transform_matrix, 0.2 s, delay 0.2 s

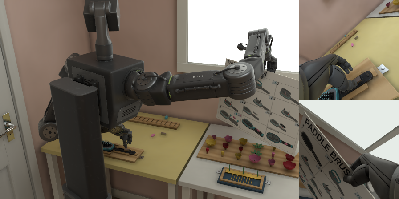R 558 -403 1283, 0 0 -100, 100 0 0, 0, tips 12 30 105, 16 42 105, 4 41 103, -11 38 102, -23 41 92. L 274 159 862, 4 0 -100, -91 -41 -4, 26, tips 12 -20 105, 19 -59 106, 5 -59 105, -8 -34 56, -18 -33 50. Base. Camera -708 -958 1758, 66 64 -40, 68 -73 -4
right matrix: 0.000 1.000 0.004 0.558 1.000 0.000 -0.003 -0.403 -0.003 0.004 -1.000 1.283; gripper: 0.000; thumb: 0.012 0.030 0.105; index: 0.016 0.042 0.105; middle: 0.004 0.041 0.103; ring: -0.011 0.038 0.102; little: -0.023 0.041 0.092
left matrix: 0.409 -0.912 0.041 0.274 -0.912 -0.409 -0.001 0.159 0.018 -0.037 -0.999 0.862; gripper: 0.026; thumb: 0.012 -0.020 0.105; index: 0.019 -0.059 0.106; middle: 0.005 -0.059 0.105; ring: -0.008 -0.034 0.056; little: -0.018 -0.033 0.050
base: 0.000 0.000 0.000

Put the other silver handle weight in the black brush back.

right matrix: 0.000 1.000 0.005 0.558 1.000 0.000 -0.004 -0.402 -0.004 0.005 -1.000 1.284; thumb: 0.012 0.045 0.098; index: 0.016 0.032 0.102; middle: 0.004 0.040 0.102; ring: -0.010 0.035 0.101
left matrix: 0.365 -0.931 0.030 0.369 -0.931 -0.365 -0.009 0.156 0.019 -0.025 -1.000 0.875; gripper: 0.031; thumb: 0.012 -0.018 0.105; index: 0.019 -0.061 0.106; middle: 0.005 -0.061 0.105; ring: -0.008 -0.034 0.055; little: -0.018 -0.033 0.049
base: 0.000 0.000 0.001
